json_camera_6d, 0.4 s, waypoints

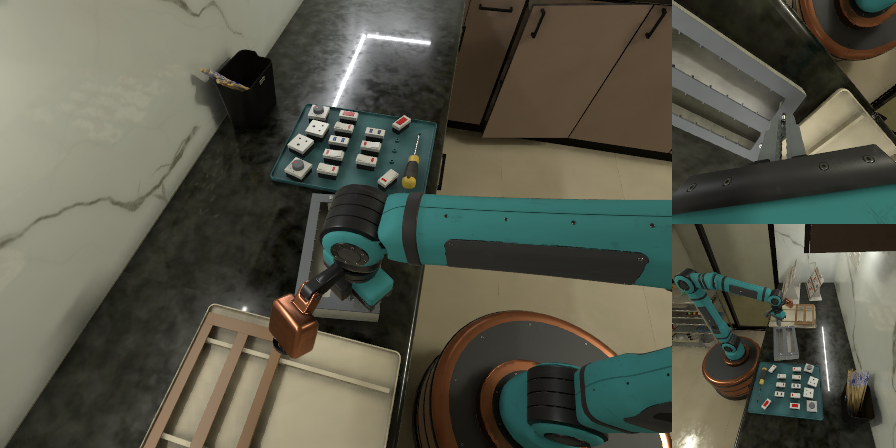R 35 129 647, 3 57 82, 65 61 -45, 8. Base. Camera 692, -3 -57 -82
{"arm": {"position": [0.035, 0.129, 0.647], "rotation": [0.757, -0.550, 0.353, 0.652, 0.612, -0.447], "gripper": 0.008}, "base": [0.000, 0.000, 0.000]}

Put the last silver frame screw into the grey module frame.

{"arm": {"position": [0.035, 0.133, 0.651], "rotation": [0.757, -0.550, 0.352, 0.652, 0.612, -0.447], "gripper": 0.000}, "base": [0.000, 0.000, 0.000]}
